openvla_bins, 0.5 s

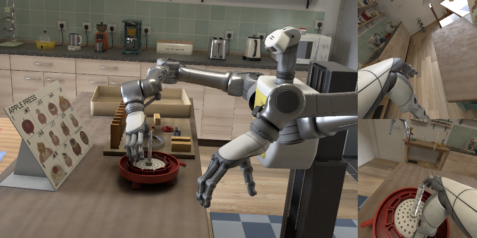R -103 116 1344, 34 92 22, -19 29 -94, 104, tips 6 -39 115, 25 142 113, 6 142 113, -11 142 109. L 106 163 863, -6 95 31, 92 -7 38, 104, tips 9 10 133, 25 -112 135, 6 -113 135, -11 -113 131. Camera 625, 6 -95 -31

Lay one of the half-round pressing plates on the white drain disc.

131 72 112 128 128 128 255 129 142 138 128 114 140 128 114 140 128 114 140 128 128 128 128 128 128 255 128 128 128 128 128 128 128 128 128 128 128 128
